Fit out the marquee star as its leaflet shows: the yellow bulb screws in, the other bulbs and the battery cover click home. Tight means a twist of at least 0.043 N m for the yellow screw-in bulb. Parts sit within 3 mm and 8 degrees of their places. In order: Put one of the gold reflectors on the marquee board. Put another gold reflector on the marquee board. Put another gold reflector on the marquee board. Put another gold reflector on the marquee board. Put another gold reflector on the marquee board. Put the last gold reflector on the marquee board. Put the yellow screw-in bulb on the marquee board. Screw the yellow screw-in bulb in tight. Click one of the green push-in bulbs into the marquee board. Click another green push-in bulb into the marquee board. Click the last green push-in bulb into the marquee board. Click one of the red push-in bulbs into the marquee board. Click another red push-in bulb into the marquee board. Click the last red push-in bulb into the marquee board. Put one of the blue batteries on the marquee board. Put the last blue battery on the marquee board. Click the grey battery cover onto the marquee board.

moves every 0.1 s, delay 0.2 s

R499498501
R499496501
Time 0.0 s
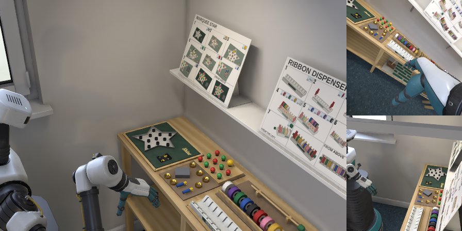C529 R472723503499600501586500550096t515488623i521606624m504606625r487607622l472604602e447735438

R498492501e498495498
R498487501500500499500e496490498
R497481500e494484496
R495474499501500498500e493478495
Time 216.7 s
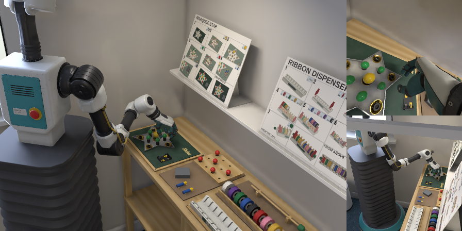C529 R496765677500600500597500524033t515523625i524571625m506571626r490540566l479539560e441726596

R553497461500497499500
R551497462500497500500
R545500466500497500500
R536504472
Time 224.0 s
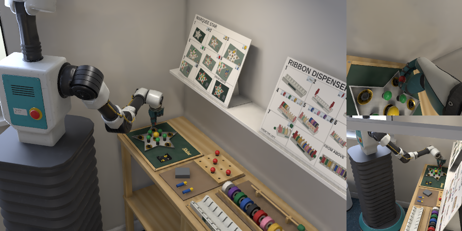C529 R476769717500600500500500600015t515532624i524562625m506563626r490543556l478542551e444713621

hold
hold
R499498499
R499498498
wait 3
R499500499500499500500
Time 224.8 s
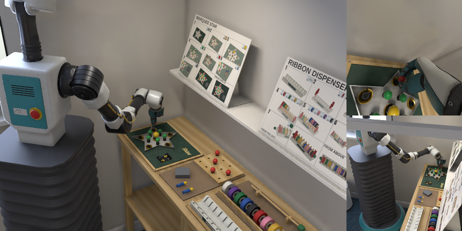C529 R476769717500600500500500600015t515532624i524562625m506563626r490543556l478542551e444713621

R498503499
R498505499i500496499m500494497
R498505500
R499504500
R499503500
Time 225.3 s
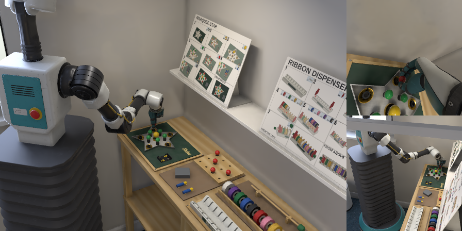C529 R475771717500600500499500600015t515532624i524562625m506563625r490543556l478542551e444713621

R499502499
hold
hold
R499500499t500513496i499495498m499493497
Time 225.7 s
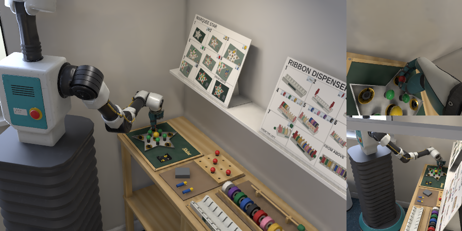C529 R475773717500600500499500600015t515532624i524562625m506563625r490543556l478542551e444713622

R499502499t501521492i498491497m499489495r499500501l501500501
R499505499t502526490i498488496m499486494
R499506499
R499508499r500501499l500500499
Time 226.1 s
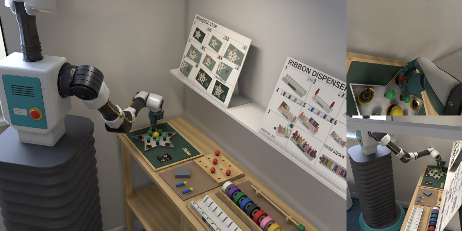C529 R476774717500600500499500600014t515533624i524562625m506563625r490543556l478542551e444713622

R499510499t503526490
R499510499i498490497
hold
R499506499t503527489i497489496m500488495
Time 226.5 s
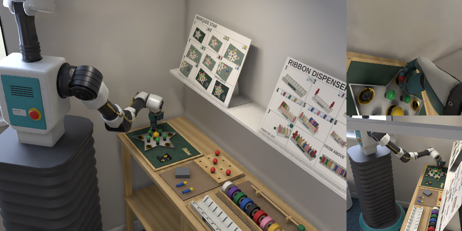C529 R476775717500600501499499600013t515533624i524560625m506561625r490543556l478542551e444712622

R499502499
R499498499
R499495499
R499495499
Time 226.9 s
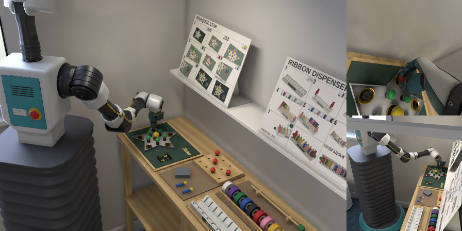C529 R475775717500600500499500600013t515533624i524561625m506562625r490543556l478542551e444712622

Rt503523491i499490496m500489495
Rt503525490i498489496m500488494
Rt503526490i498488496m500487494
Rm499487494
Rt501514496i499494498m499493497
Rt500499500i500500499m499500500
